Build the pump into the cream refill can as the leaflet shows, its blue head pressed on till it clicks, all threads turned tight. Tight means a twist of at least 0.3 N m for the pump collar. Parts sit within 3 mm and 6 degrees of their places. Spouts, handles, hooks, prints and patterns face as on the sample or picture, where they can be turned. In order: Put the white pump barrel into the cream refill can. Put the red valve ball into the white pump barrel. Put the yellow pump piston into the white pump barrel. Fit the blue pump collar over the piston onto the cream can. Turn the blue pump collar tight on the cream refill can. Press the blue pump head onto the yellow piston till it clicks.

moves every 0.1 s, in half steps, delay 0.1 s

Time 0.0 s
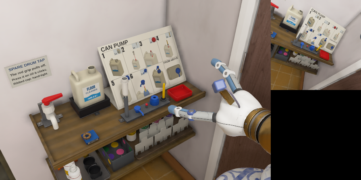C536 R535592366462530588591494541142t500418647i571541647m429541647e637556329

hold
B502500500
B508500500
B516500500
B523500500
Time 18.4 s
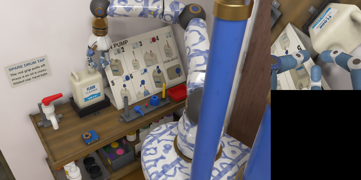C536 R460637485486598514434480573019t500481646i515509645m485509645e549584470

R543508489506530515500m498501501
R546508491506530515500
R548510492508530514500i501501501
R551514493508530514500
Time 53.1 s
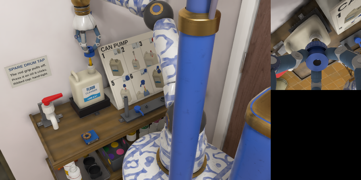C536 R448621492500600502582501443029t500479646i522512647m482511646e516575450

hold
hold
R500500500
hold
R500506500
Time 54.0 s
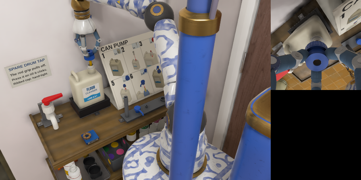C536 R447626492500600502582502443029t500479646i522512647m482511646e516576451

R502540499
R500534500
R500530500t501511495i482489490m516493492e501504504
R499528498e501502502
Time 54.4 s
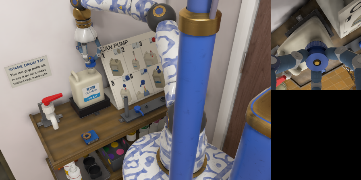C536 R448634493500600503582501443029t500479646i522512647m482511646e518578452

R500522500
R500518500
hold
hold
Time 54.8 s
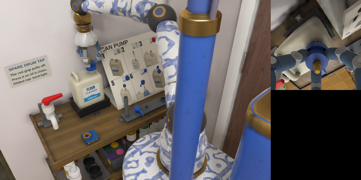C536 R448637492500600503582502443029t500479646i522512646m482511646e519578453

hold
R499506503500526500500t501516493i475485486m522490488
R500506504500556500500t501518492i474485484m523489487
R500506504499580498500t500519491i475486487m523486486
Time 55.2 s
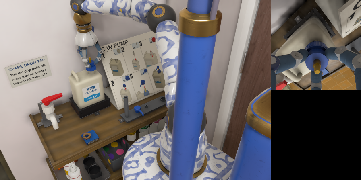C536 R448637492500600502575501434029t500479646i522512646m482511646e518578453

R500506504501592497500i475486486e487486488
R500506504501600497500
R502504506501602497500e494496496
R504504505501602497500
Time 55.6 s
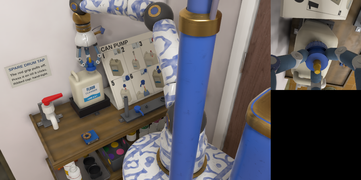C536 R447637493501600501518501402028t500479646i522513646m482511646e516576451

R504504505501600497500e499504503
R505504502500602496500
R505502502500602496500e500508506
R505502502500602496500
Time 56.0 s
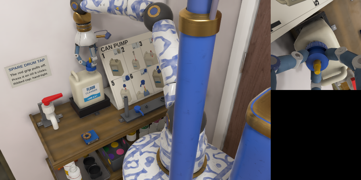C536 R448638493501600500448501415028t500480646i521513646m481511646e515576451

R507502502500602496500e499502503
R506502500500600494500
R506502500498598494500
R506502498499586496500
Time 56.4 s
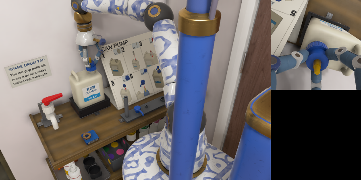C536 R448638493501600499404501471029t500480646i521513647m481511646e516576451

R506502498499570496500t500514494i481488490m518489490
R506502498499542496500t500505498i493496497m506496497
Rt500499500i501500500m499500500
Rt500498500i501501500m499500500
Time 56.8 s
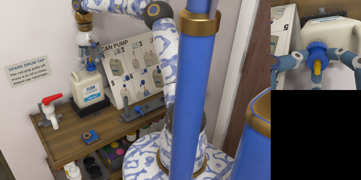C536 R449638493501600499401501512029t500480646i522514647m481512646e516575449

Rt500498500i502501500m498500500
Rt500497500i502501500m497500501
Ri502501500m496500501
Ri501500500
R500502500498496501500t500498500i501500500m495500501
R500500500498474501500t500496500m493501501
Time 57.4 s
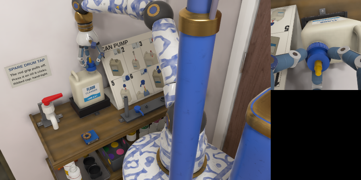C536 R449638493501600499401501512036t500476646i525515647m480514646e516575450

R500500500500446500500m492501501
R499500498500422500500t500497501m495501501
R499498498501406502500m500501500
R500498500499400503500e506512510
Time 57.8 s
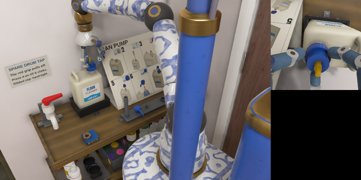C536 R449638493502600499403502478043t500472646i525515647m473514647e516577451

R499500498499400503500t500499500
R497500499501398502500
R500500500501398502500
R500498500501398502500e507512508
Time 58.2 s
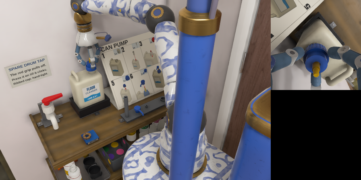C536 R449638493502600500443501418043t500471647i525515647m474515647e518580454

R499500498501398502500
R497498499501398502500
R500500500499400503500
R500500500499398503500
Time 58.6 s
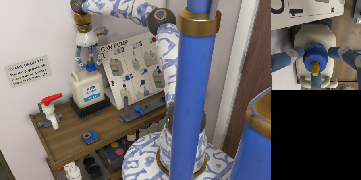C536 R448638493502600502514502401043t500470647i525515647m474515647e519583456

R500500500501400502500e507512508
R499500498501412502500
R499500498501432502500
R500500500500460500500
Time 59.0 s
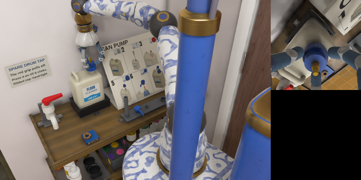C536 R448638493500600502574501433043t500470647i525515647m474515647e521586458

R500500500500486500500
R500500500
Rt500503500i497498500m502498500
Rt500505500i495497500m504497500
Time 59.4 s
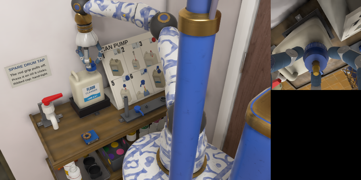C536 R448638493500600502585501448043t500470647i525515647m474515647e521587458

Rt500505500i495497500m504497500
Rt500505500i495496500m505498500
Rt500505500i495496500m505498500
Rt500505500i495496500m505498500
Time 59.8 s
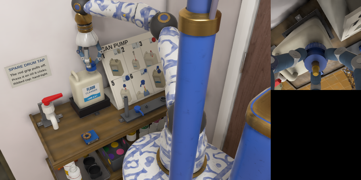C536 R448638493500600502585501447034t500475647i521513647m477513647e521587458

Rt500500499i494496499m505497499
Rt500505498i493496497m505497498
Rt500513495i484491492m514492493
Rt500520491i477487486m522487487
Rt500522490i475485484m525486485
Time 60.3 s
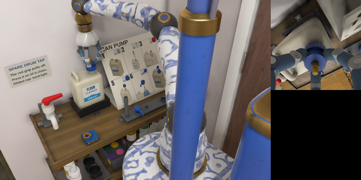C536 R448638493500600502585501447029t500477647i518511647m480511647e521587458

Ri475485484
hold
Ri475484484
Rm526486485
R500500500500504500500
R499500498500526500500
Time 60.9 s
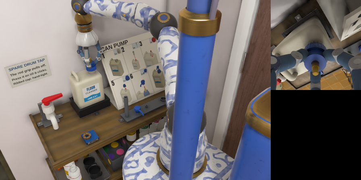C536 R448638493500600502585501447028t500478647i518511647m480511647e521587458

R499502498500552500500
R499502498502576499500
R499502498502590499500
R499502498499598498500e495480487
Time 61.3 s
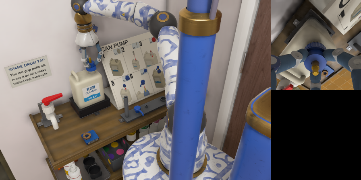C536 R448638493501600502563501422028t500478647i518511647m480511647e520586458

R499502498499598498500
R499502498501600497500
R499502498501600497500
R499502498501598497500
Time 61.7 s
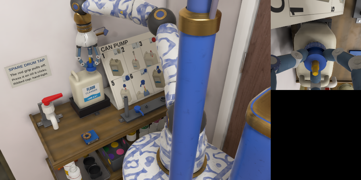C536 R448638492502600501496501400028t500478647i518511647m480511647e519582455

R499502498500600496500
R499502498499598496500e489484487
R499502498499598496500m526487485
R499502498500598496500
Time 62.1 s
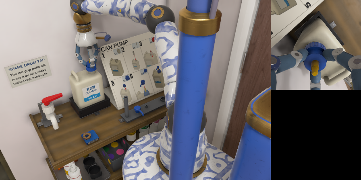C536 R448638492502600500431501428028t500478647i518511647m480511647e517579453

R499502498499596496500
R499502498499584496500
R499502498499568496500t500516493i481488489m520490490e489490489
R499502498499540498500t500505498i493496497m507497497
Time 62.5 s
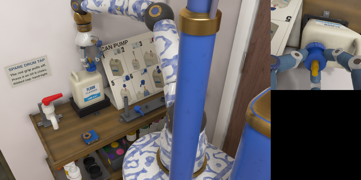C536 R448638493501600499401501487028t500478647i518511647m480511647e516576451

Rt500499500i501500500m499500500
R501502497497502499500t500499500i501501500m499501500
Rt500498500i502501500m498501500
Rt500498500i502501500m498501501
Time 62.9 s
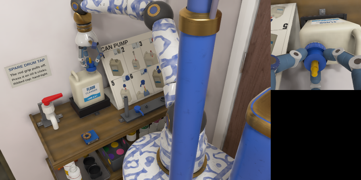C536 R448638492501600499400501505031t500476647i519511648m479512646e515575450

Ri502501500
Rm498501501
R500502500500494500500t500499500i502501500m497502501
R500502500500472500500t500496499i506503499m493504500
R500502500500446500500i505503499m493505500
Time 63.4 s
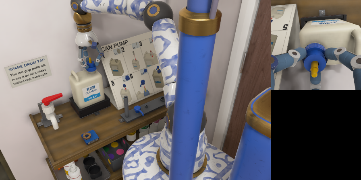C536 R448638492501600498400501504035t500474647i521513648m477512647e515575450

R499502503498424501500i503502499
R501500502499408503500t500499500m501500500e504512509
R500500500501404502500
R502498499501402502500m503498500
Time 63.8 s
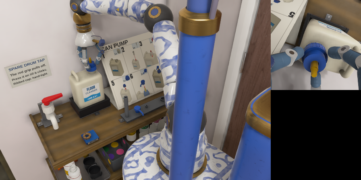C536 R448639492502600499411501454046t500470646i526515646m471517647e516578452

R500498500501400502500
R501500502499400503500
R500500500501402502500e507512508
R500500500501404502500
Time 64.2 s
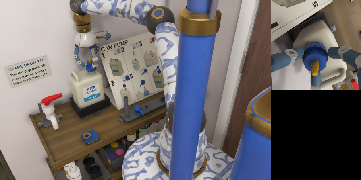C536 R448638492502600500464501407043t500470647i525515646m474515647e518581455

R500498500501402502500
R500500500499402503500
R500500500501402502500
R502500499501404502500e507510508
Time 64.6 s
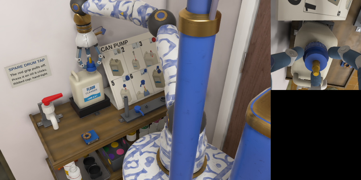C536 R448638492501600502533501406043t500470647i525515646m474515647e519584457

R501500502501414502500
R501500502501434502500
R500500500500462500500
R500498500500486500500
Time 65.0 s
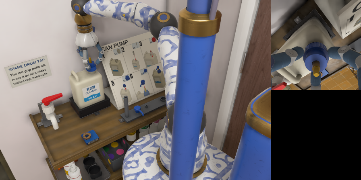C536 R448639493500600503582502442043t500470647i525515646m474515647e521587458

hold
R502500499t500503500i498498500m503499500
Rt500505500i496497500m505498500
Rt500505500m505497500
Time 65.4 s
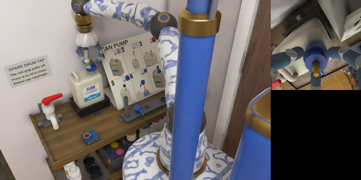C536 R448638493500600503585502447042t500471647i525515646m474515647e521587458

Rt500505500i496498500m505497500
Rt500505500i496498500m505497500
Rt500505500i496498500m505497500
Rt500499500i496498500m506497499
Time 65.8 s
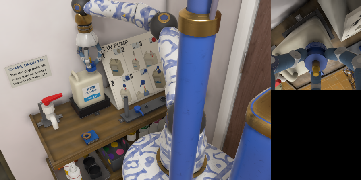C536 R448638492500600503585502447031t500476647i521512647m479512647e521587458

Rt500499499i500500499m504498499
Rt500509497i491495496m511494495
Rt500518493i482490490m519489489
Rt500522490i475486485m526485484
hold
